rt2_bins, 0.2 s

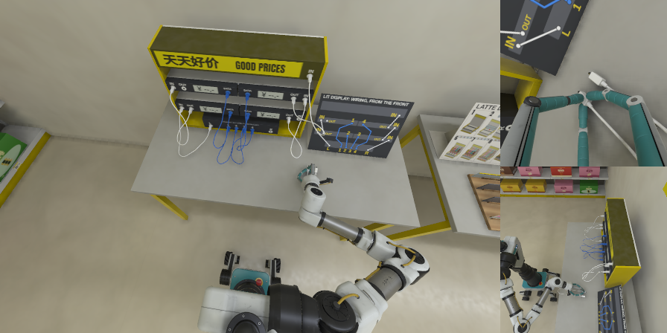R 648 -230 16, 77 -9 -63, -63 8 -78, 7, tips 0 -6 198, 11 5 199, -11 5 199. Base. Camera 146 1 960, 45 7 -89, 14 -99 0

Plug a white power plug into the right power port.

0 128 128 133 128 128 128 255 128 128 128 128 128 128 128 128 128 128 128 128
